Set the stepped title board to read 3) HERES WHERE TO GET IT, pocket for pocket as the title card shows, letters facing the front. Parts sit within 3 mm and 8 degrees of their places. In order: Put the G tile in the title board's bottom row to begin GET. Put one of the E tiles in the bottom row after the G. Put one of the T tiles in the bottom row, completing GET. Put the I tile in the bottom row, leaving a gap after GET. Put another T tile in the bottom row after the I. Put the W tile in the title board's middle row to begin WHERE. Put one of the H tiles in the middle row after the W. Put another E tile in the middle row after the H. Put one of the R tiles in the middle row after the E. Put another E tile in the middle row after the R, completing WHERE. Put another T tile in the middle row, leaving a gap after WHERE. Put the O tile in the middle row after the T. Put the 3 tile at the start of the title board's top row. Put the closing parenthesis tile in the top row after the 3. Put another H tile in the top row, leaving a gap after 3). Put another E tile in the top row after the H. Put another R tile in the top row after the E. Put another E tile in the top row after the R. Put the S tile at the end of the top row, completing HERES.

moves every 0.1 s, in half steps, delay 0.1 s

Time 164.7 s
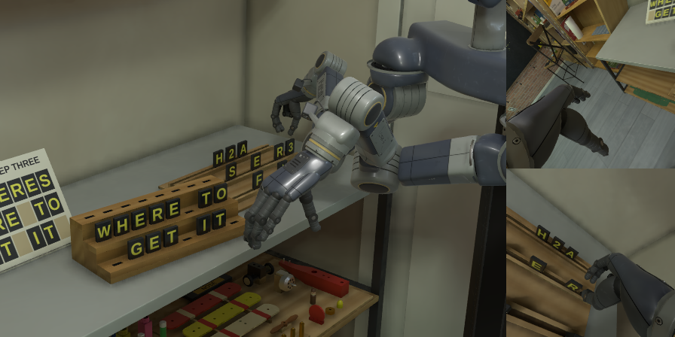C521 R529684811494600504423492564020t515529624i523564625m507564625r490541566l478539560e548670726 L515646561500600500591500541096t515512623i521394624m504394625r487393622l472396602e563641624

R519522540
R511528523
R505518509
R504504501
hold
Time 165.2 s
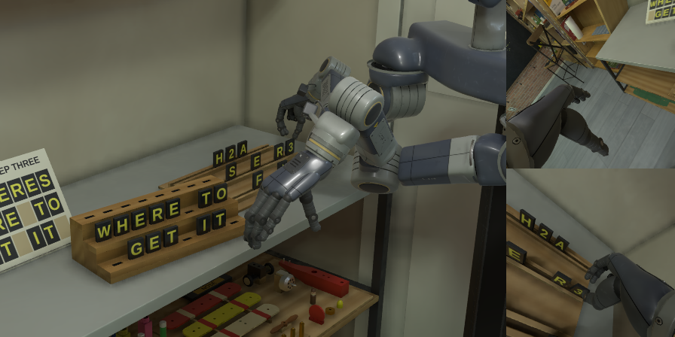C521 R532690819494600505423492564020t515529624i523564625m507564625r490541566l478539560e551666731 L515646561500600500591500541096t515512623i521394624m504394625r487393622l472396602e563641624

hold
R502516498t500503500i500497500m500496500
R502530498t500504500i500496500m500495500
R502524498m500495500
R504512498t500503500i500496500m500495500
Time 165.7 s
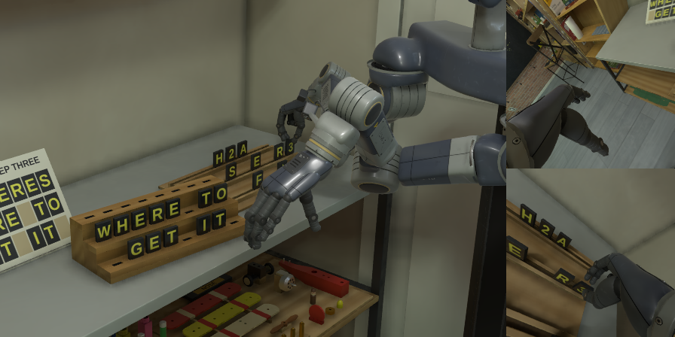C521 R533694819494600505424492564014t515532624i523561625m507560625r490541566l478539560e552667730 L515646561500600500591500541096t515512623i521394624m504394625r487393622l472396602e563641624

Rt500503500i500496500m500495500
Rt500503500i500496500m500495500
R502498500t500503500i500496500m500494500
Rt500499500i500496500m500499499
Ri500495500
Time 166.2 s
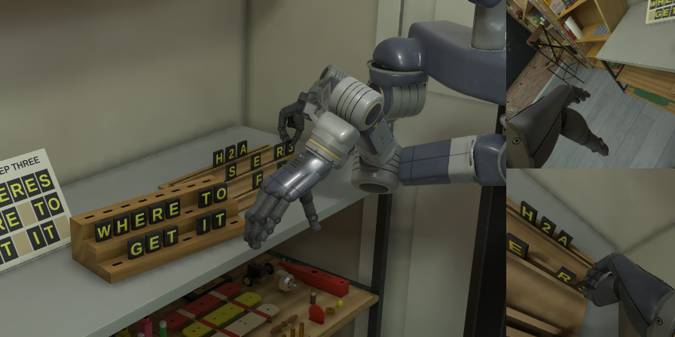C521 R533695819494600505424492564005t515534624i523556625m507554626r490541566l478539560e552668730 L515646561500600500591500541096t515512623i521394624m504394625r487393622l472396602e563641624

hold
R502496500t501508498i500499499m499495499l501500499
R502492500t502516496i499497498m499492498r500500497l501500497
R502476498t502520493i498495497m499490496
R502456498t502517494i498493497r500500497
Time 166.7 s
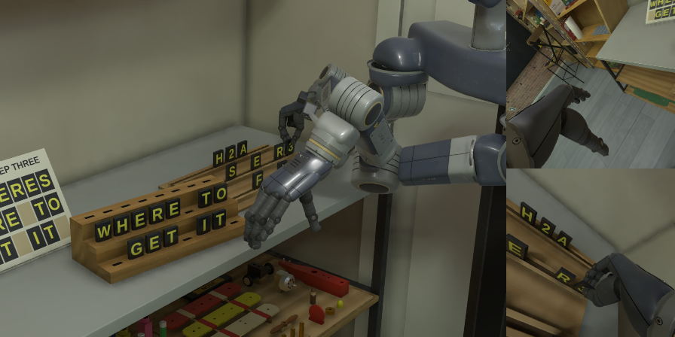C521 R533694819494600505424492564003t515535624i524555625m506553626r490541564l479539558e552668730 L515646561500600500591500541096t515512623i521394624m504394625r487393622l472396602e563641624

R499438492i498491497m499490495r500500497l501500497
R492428485
R478432467r500500497
R465442446t501516494r500501497l500500498
R455460433498498500500
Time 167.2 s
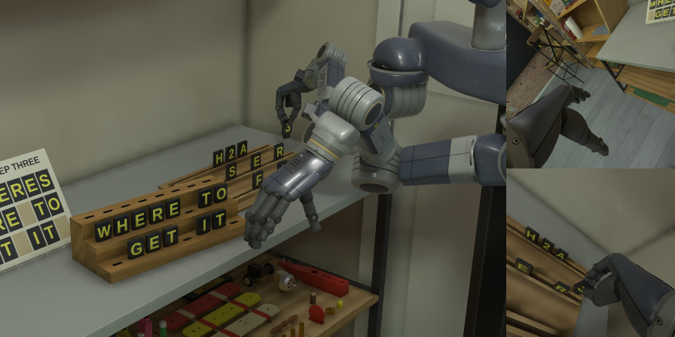C521 R529677814494600505424492564003t515536624i523554625m506553625r490540560l479539555e549665731 L515646561500600500591500541096t515512623i521394624m504394625r487393622l472396602e563641624

R450474426
R445486420r500501498l500501498
R443490417500502500500
R443492415
R443494415498502500500t500517494r500501499l500501499
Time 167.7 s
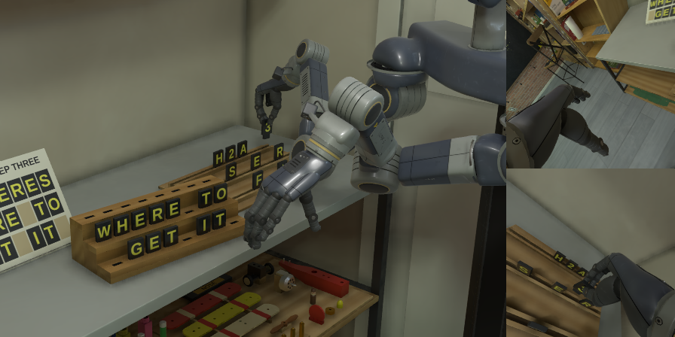C521 R513672792494600506424492564003t515536624i523554625m506553625r490542557l479540552e541671719 L515646561500600500591500541096t515512623i521394624m504394625r487393622l472396602e563641624

R441494415498502500500
R441492415500504500500
R440492413
R440492413498502500500
R441492415498504500500
